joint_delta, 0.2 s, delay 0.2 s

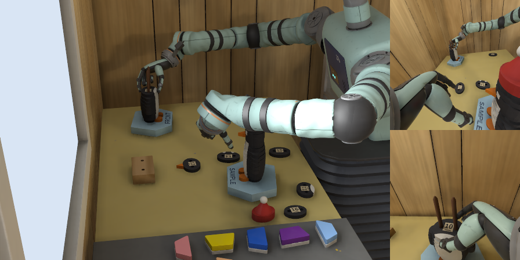R joints 55 63 -33 92 83 -47 76, 664 -220 125, 16 72 -67, 97 -23 -1, 31, tips 13 8 104, 13 66 105, 6 38 52. L joints 84 84 -71 104 151 -61 -1, 490 197 152, -38 -32 -87, -64 77 0, 44, tips 13 0 104, 13 -77 105, 5 -36 62. Torso joints 151. Base. Camera 625 1424 805, -6 -89 -45, -100 8 -2

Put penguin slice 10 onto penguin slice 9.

R500502501500503499499505t500497500i500504500m500500500 Lt500499500i500500500m500500500 B500500500
